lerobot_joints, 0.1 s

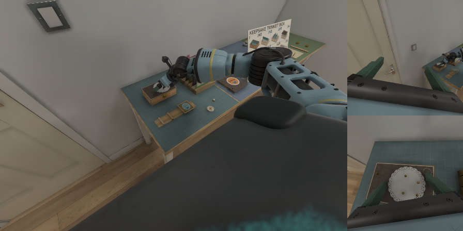R joints 103 50 -97 81 -109 35 22, 679 -310 67, 61 21 -77, 33 -94 0, 104. L joints 49 64 55 123 -77 85 -16, 338 433 551, 87 -48 -7, -47 -79 -39, 110. Torso joints 433. Base. Head -34 53. Camera 161 -42 533, 50 -34 -80, -56 -83 0
{"right_j1.pos": 102.7, "right_j2.pos": 49.6, "right_j3.pos": -97.1, "right_j4.pos": 80.8, "right_j5.pos": -109.3, "right_j6.pos": 35.3, "right_j7.pos": 22.1, "right_grip.pos": 95, "left_j1.pos": 48.6, "left_j2.pos": 63.7, "left_j3.pos": 54.8, "left_j4.pos": 123.0, "left_j5.pos": -76.6, "left_j6.pos": 84.7, "left_j7.pos": -15.9, "left_grip.pos": 100, "t1.pos": 433.0, "forward.pos": 0.0, "left.pos": 0.0, "turn_left.pos": 0.0, "pan.pos": -34.3, "tilt.pos": 52.7}

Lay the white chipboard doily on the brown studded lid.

{"right_j1.pos": 102.7, "right_j2.pos": 49.6, "right_j3.pos": -97.1, "right_j4.pos": 80.7, "right_j5.pos": -109.0, "right_j6.pos": 35.2, "right_j7.pos": 21.6, "right_grip.pos": 100, "left_j1.pos": 48.6, "left_j2.pos": 63.8, "left_j3.pos": 54.8, "left_j4.pos": 123.0, "left_j5.pos": -76.6, "left_j6.pos": 84.6, "left_j7.pos": -15.9, "left_grip.pos": 100, "t1.pos": 433.0, "forward.pos": 0.0, "left.pos": 0.1, "turn_left.pos": 0.0, "pan.pos": -34.2, "tilt.pos": 52.7}
